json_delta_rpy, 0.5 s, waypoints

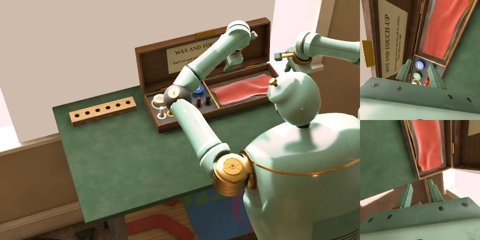R 531 -172 950, 34 0 -94, 94 0 34, 40. L 627 52 1004, 44 0 -90, -90 1 -44, 43. Base. Camera -755 707 2272, 66 -23 -72, -34 -94 -2

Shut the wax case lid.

{"right": {"position": {"x": -43.0, "y": -31.2, "z": 12.0}, "rotation": {"roll": 0.2, "pitch": 1.6, "yaw": 0.1}, "grip": 0.40}, "left": {"position": {"x": 51.7, "y": 6.2, "z": 49.6}, "rotation": {"roll": 0.2, "pitch": -5.0, "yaw": 0.1}}}
